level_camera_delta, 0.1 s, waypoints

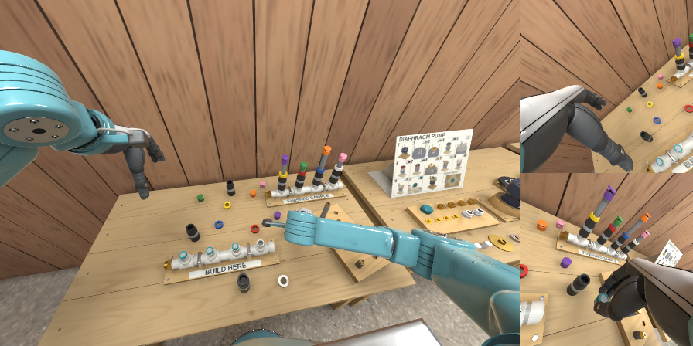R 132 551 303, 0 100 0, 51 -1 86, 17, tips 15 30 124, 21 60 126, 4 63 125. L -239 262 281, 0 100 0, 17 0 -98, 96, tips 15 12 123, 21 -106 124, 4 -106 125. Base. Camera 701, 0 68 73, 100 0 0

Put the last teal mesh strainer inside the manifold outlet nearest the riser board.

R445501495500489501485t501507498i500494498m500497499 L500499500500500500500 B500500500
